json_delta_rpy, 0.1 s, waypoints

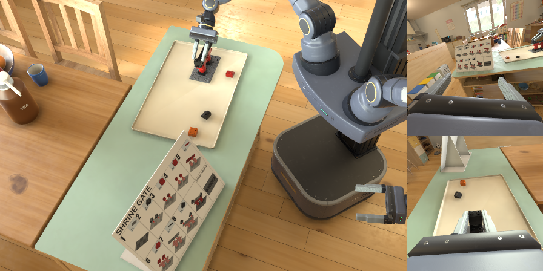R 486 -404 855, 60 56 -57, 69 -73 0, 31. L 385 479 986, 78 -61 -16, -62 -71 -33, 110. Base. Camera 979 804 2220, -20 -52 -83, -89 46 -7

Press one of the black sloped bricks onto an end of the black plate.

{"right": {"position": {"x": -0.1, "y": 0.3, "z": -3.7}, "grip": 0.00}, "left": {"position": {"x": -0.8, "y": 0.6, "z": 0.0}, "rotation": {"roll": 0.0, "pitch": -0.1, "yaw": 0.0}}, "base": {"forward": -0.2, "left": -0.1, "turn_left": 0.0}}
